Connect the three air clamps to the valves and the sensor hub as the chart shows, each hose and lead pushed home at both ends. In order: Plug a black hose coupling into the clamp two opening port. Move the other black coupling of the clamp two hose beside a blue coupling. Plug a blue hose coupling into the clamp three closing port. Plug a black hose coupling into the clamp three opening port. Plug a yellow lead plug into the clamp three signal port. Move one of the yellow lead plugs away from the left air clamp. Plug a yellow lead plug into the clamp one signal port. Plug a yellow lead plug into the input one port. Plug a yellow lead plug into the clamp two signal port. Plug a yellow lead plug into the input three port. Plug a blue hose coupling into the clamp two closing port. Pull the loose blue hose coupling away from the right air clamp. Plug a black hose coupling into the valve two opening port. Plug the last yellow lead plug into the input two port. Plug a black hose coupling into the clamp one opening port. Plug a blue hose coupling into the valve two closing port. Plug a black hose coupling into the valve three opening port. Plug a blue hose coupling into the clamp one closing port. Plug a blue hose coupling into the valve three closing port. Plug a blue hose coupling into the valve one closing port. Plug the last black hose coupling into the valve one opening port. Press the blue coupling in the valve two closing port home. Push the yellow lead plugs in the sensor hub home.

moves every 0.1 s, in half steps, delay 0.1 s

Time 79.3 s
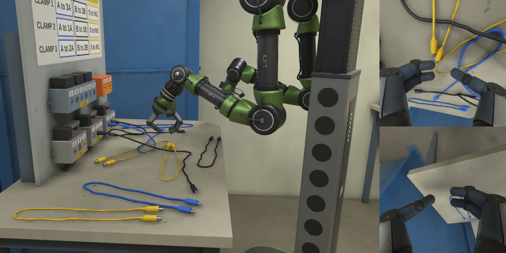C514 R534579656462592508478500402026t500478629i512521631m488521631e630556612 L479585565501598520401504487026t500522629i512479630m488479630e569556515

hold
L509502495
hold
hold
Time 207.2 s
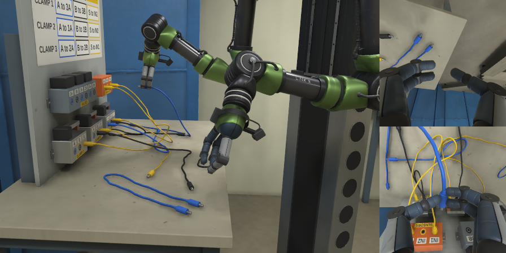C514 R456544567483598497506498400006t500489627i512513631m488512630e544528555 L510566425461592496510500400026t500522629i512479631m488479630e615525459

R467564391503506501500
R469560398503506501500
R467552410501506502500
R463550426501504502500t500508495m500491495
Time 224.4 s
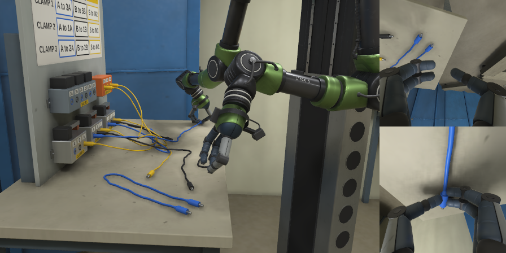C514 R514598661506598519405500531006t500491626i512514630m488513631e532523581 L510566425461592496510500400026t500522629i512479631m488479630e615525459

hold
hold
R501498497
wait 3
Rt500508496
Rt500501498i500497497m500496496
Rt500490502i500505500m500505499
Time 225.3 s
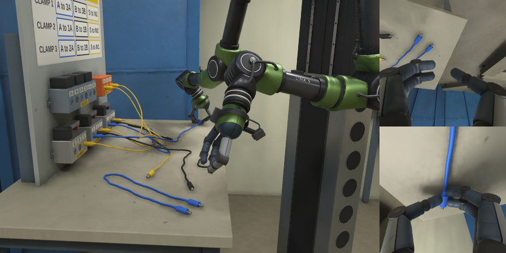C514 R514598661506598519405500531006t500491627i512514630m488513631e532523581 L510566425461592496510500400026t500522629i512479631m488479630e615525459

Rt500484503i500510500m500511499
Rt500484503i500512501m500513501
Rt500490502i500508501m500509501
hold
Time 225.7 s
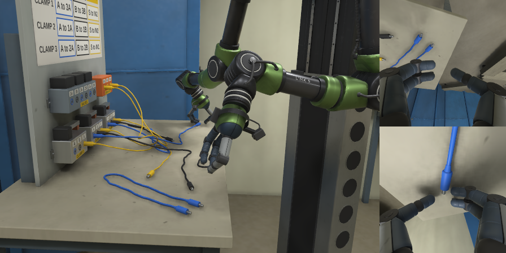C514 R514598661506598519405500531033t500475629i512524631m488524631e532523581 L510566425461592496510500400026t500522629i512479631m488479630e615525459

Rt500499500m500501500
hold
hold
hold
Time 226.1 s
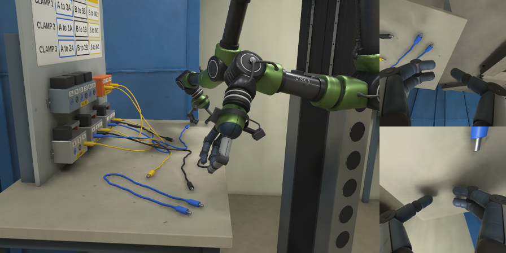C514 R514598661506598519405500531034t500474630i512525631m488525631e532523581 L510566425461592496510500400026t500522629i512479631m488479630e615525459

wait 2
R502492499
R503484497
R502464493503502503500
R501444485509508507500
R498420471519516517500
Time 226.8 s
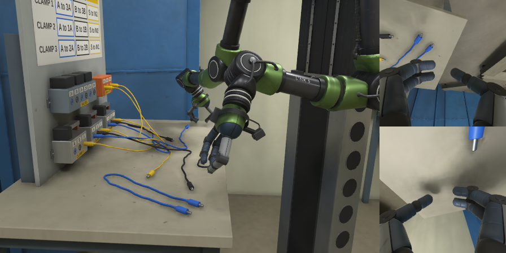C514 R514593660505598521405498532034t500474630i512525631m488525631e533524579 L510566425461592496510500400026t500522629i512479631m488479630e615525459

R497404456529524526500t500505500i500495500m500495500
R493396439536534536500
R489398428541542543500t500505500i500495500m500495500
R483406419541550549500t500505500i500494500m500495500
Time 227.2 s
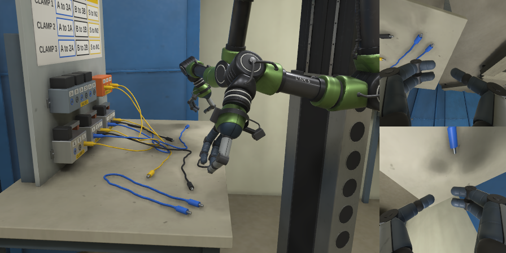C514 R512578653494592538414476545026t500478629i512521631m488521631e541527563 L510566425461592496510500400026t500522629i512479631m488479630e615525459

R479416418538556552500t500505500i500495500m500495500
R476426417531560555500t500505500i500495500m500495500
R472434419522564556500t500505500i500494500m500495500
R470442417514566555500t500505500i500495500m500495500
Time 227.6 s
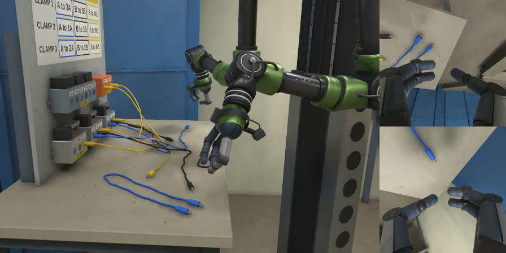C514 R508565640485579559443444561014t500484629i512515631m488515631e551527546 L510566425461592496510500400026t500522629i512479631m488479630e615525459

R466448419505568554500t500505500i500494500m500495500
R464452419493570551500t500505500i500494500m500495500
R462456420484570550500t500505500i500494500m500495500
R460462419474570546500t500505500i500494500m500495500
